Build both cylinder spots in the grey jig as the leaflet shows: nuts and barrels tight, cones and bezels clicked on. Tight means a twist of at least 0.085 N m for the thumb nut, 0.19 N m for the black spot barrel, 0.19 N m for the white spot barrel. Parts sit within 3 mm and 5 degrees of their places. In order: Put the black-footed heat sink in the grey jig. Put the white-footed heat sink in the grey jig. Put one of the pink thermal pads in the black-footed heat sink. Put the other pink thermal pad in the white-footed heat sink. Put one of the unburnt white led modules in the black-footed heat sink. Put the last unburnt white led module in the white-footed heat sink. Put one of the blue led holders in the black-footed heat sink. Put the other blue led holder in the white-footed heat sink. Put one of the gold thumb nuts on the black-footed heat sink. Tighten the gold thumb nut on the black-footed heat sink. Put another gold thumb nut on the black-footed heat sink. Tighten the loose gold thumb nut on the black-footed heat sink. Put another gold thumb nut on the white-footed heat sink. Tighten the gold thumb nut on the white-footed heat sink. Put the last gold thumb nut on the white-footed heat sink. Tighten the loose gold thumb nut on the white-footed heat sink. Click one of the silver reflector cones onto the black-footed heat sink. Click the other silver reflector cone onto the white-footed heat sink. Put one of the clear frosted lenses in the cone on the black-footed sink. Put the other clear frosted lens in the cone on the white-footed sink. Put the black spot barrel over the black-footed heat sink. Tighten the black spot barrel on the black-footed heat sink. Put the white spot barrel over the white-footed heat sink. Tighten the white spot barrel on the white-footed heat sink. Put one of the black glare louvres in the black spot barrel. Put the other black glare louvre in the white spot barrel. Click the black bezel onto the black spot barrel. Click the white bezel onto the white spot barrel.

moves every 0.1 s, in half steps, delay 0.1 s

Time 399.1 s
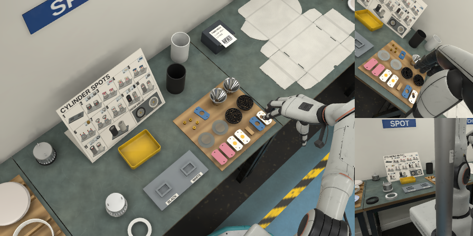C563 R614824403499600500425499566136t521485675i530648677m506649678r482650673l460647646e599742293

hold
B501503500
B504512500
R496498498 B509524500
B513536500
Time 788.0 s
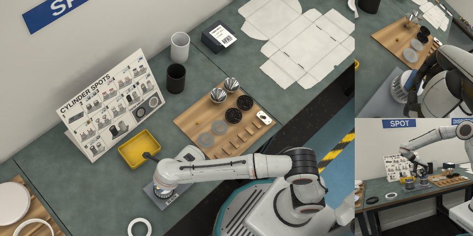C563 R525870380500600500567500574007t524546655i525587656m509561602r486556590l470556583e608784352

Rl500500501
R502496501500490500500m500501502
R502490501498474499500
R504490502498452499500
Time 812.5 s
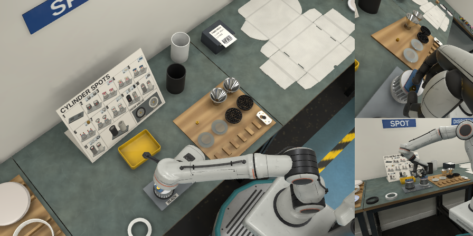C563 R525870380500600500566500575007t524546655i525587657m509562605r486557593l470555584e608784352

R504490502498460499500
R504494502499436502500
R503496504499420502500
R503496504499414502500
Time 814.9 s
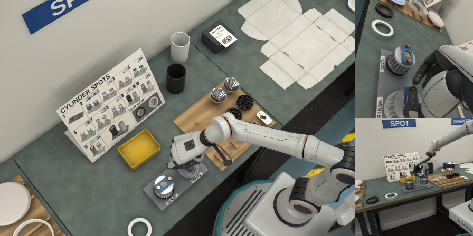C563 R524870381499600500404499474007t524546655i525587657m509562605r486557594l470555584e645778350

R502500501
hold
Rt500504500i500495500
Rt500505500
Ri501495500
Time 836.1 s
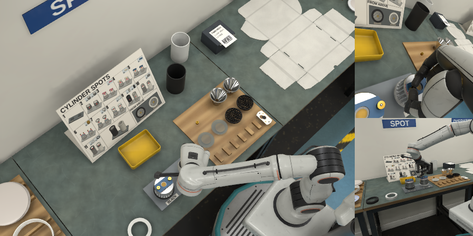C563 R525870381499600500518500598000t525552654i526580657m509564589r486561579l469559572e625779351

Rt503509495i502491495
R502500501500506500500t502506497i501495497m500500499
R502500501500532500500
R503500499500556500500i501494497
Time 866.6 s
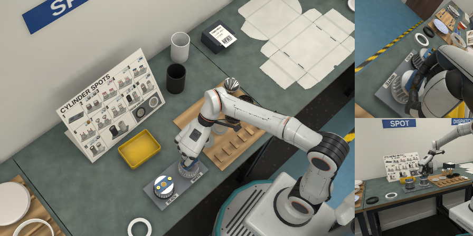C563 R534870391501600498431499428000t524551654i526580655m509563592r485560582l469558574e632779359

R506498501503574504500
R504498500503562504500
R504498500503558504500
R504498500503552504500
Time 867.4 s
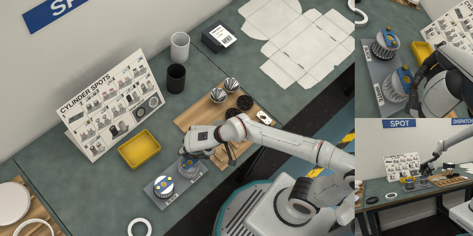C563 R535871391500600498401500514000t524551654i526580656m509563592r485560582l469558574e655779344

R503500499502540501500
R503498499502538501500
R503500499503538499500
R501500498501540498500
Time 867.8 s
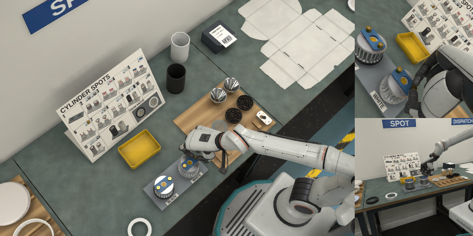C563 R535871391499600498410500544000t524551654i526581656m509563592r485560582l469558574e660780344

R501500498501544498500
R503500499501546498500
R502500501501548498500
R500500500501558498500
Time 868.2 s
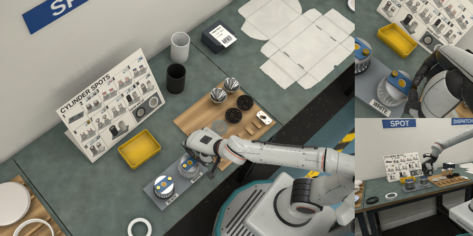C563 R536871391499600498429500571000t524551654i526581656m509563592r485560582l469558574e660780347

R501500498501574498500
R501500498502586496500
R499500497502590496500
R499500497500588496500
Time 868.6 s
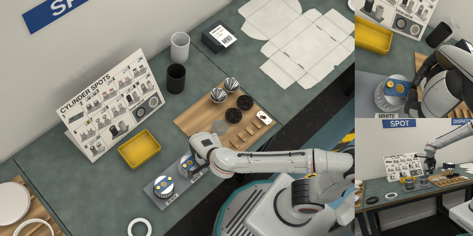C563 R536871391498600498476501597000t525551654i526581656m509563592r485560582l469558574e650778351

R501500498500588496500
R499502497500568496500
R499502497499534497500
R502500501t500502499i500498499
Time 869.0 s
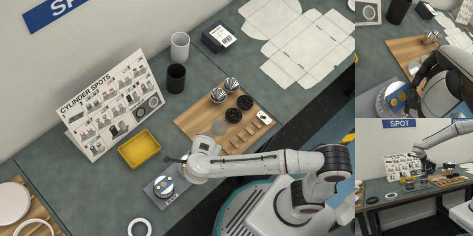C563 R536871390498600500536501593000t525551654i526581656m509563592r485560582l469558574e630779352

Rt500499500i500499500
Ri500501500
Rt500498500i500502500
Rt501497500i500502500
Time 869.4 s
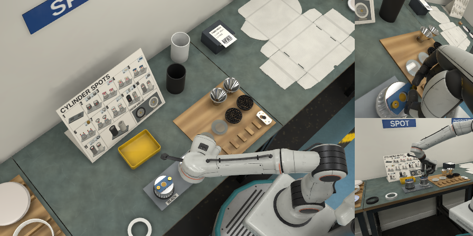C563 R536871390499600499540501592002t524550654i526582656m509563592r485560582l469558574e628779352

Rt500497500i499503500
hold
Ri500503500m500499503r500499503l500499502
Rt500499500i500502500m500499508r500500505
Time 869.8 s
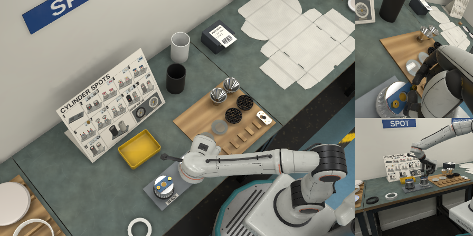C563 R536871390499600499540501592006t525547654i525585656m509563592r485560582l469558574e628779352

Rm500500509r500499505l501498508
Rm499500508r500500505
Rm499499505l501499505
Rm500500503r500500503l500500503
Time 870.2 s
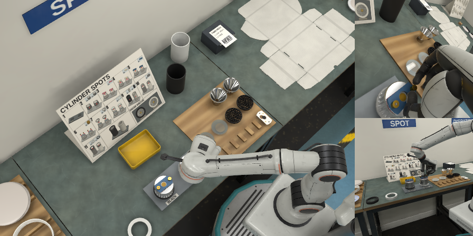C563 R536871390499600499540501592008t525546654i525587656m509562602r486559589l470556582e628779352

Rm500500502r500500503
Rm500500502
R502494501500492500500r500499502
R502488501501476498500
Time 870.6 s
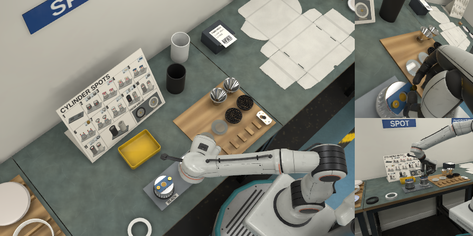C563 R536871390499600499539501592007t525546654i525587656m509561605r486559592l469556584e628779352

R502486501501454498500r500499501
R501492503500430500500
R503496504499414502500
R503498504499410502500
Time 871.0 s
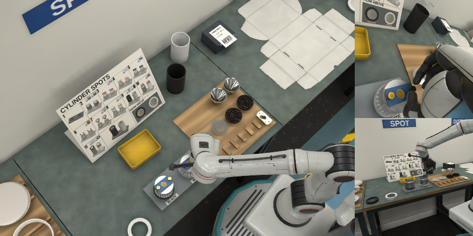C563 R536869390501600499499501600007t525546654i525587656m509561605r486557593l469556584e638778352

R501496503499414502500
R501496503500426504500
R502496501500436504500
R502498501498444504500
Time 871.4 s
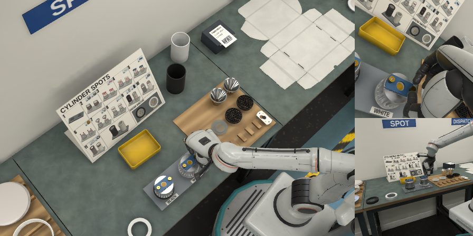C563 R536869391502600500441502581007t525546654i525587656m509561605r486557593l469556584e655779349

R501498503498452504500
R501496503498458504500
R501498503498458504500
R501498503498458504500
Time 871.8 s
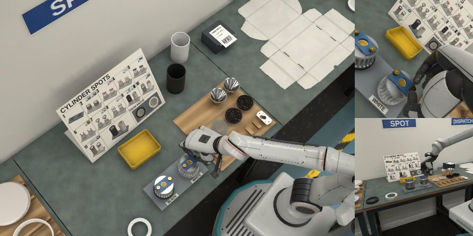C563 R536869391502600499415502553007t525546654i525587656m509561605r486557593l469556584e660780346

R499498502499460502500
R499498502499460502500
R499500502499460502500
R499500502497458501500
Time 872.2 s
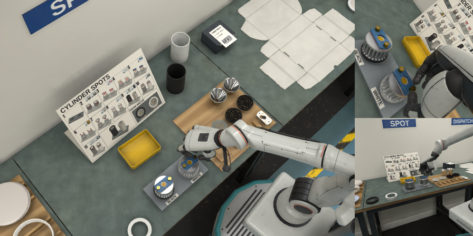C563 R535869391501600500403501524007t525546654i525587656m509561605r486557593l469556584e658780344

R499498502497456501500
R497498501497452501500
R497498501497450501500
R497500501497446501500
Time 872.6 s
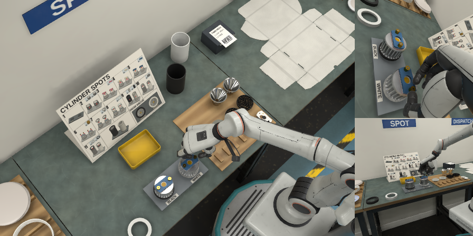C563 R535869391500600501401500488007t525546654i525587656m509561605r486557593l469556584e652779345

R500500500498438499500
R500500500496430498500
R498500499496420498500
R498500499496412498500
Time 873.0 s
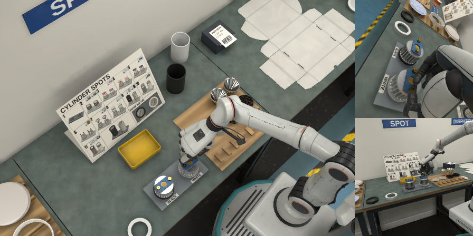C563 R534869391499600501419500442007t525546654i525587656m509561605r486557593l469556584e641778353

R498500499497410496500
R499500497497412496500
R499504497497432496500
R501508498496458498500
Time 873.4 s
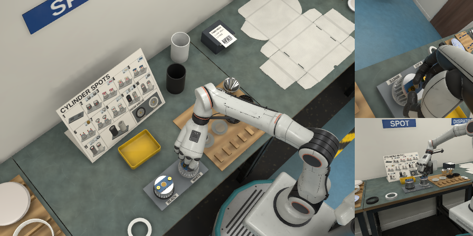C563 R534869390498600501471500404007t525546654i525587656m509561605r486557593l469556584e624781365

R503506499496480498500
hold
hold
Rt500502500i500499500
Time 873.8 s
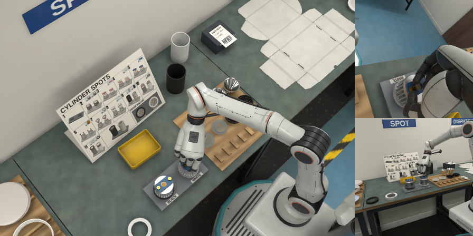C563 R534870390498600499484499401007t525546654i525587656m509561605r486557593l469556584e618782368

Rt500505500i500495500
hold
Rt500503500i501495500
Rt500498500i501495500
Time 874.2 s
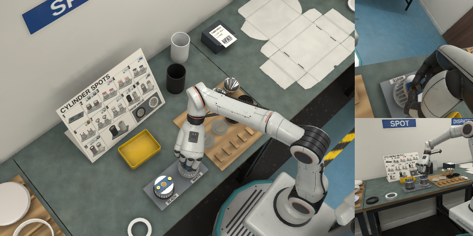C563 R534870390499600499484499401001t525550654i525583657m509561605r486557593l469556584e618783368

Ri501495500
Rt500500499i500499499
Rt500505498i500497497m500500497r500500498l501500498
Rt501508497i501494496m500499495r500500496l501501496
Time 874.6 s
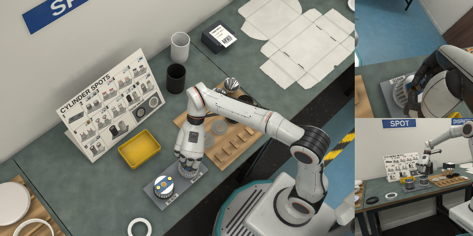C563 R534870390499600499484499401001t525549654i526580656m509562605r486557593l469556584e618783368

Rt501508497i501493496m500500495r500500496
Rt501508497i501493497m500500495r500500496l501501496
Rm500500495r500500496l501501497
Rm500500496r500501496l501501497
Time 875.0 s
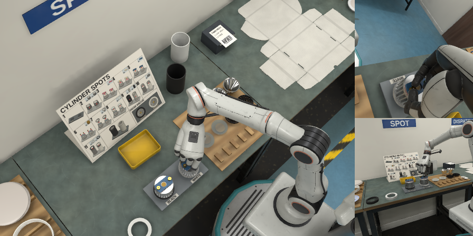C563 R534870390499600499484499401000t525551654i526579655m509561598r486557588l470557579e618783368

Rt501508497i501493497m500500496r500501496l500501497
Rm500500496r500501496l500501497
R502500501500502500500m500500496r500501496l500501497
R502500501500530500500
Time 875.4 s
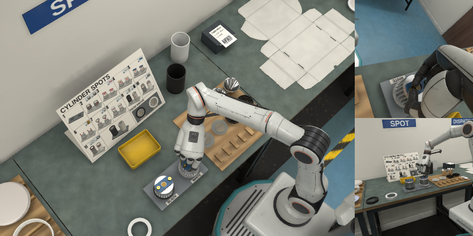C563 R534870390499600499484499401000t524551654i526579656m509561593r486558583l470559575e618783368

R502500501500566500500t501508497m500502498r499501497l500501498
R504500502500584500500
R504498502501588503500m500502498r499502498
R505498503501588503500
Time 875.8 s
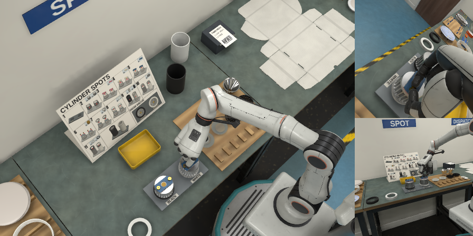C563 R534870390501600499439500421000t524551654i526579656m509563590r486559580l469560573e627780363

R505500503501586503500
R504500502502576505500
R504498500502564505500
R504500500503558504500
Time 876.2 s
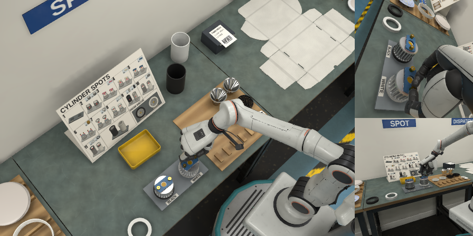C563 R534870391500600498405499469000t524551654i526579656m509564589r485560579l469560572e643778351

R504500500504554502500
R504500500502548501500
R503500499502542501500
R503500499502542501500
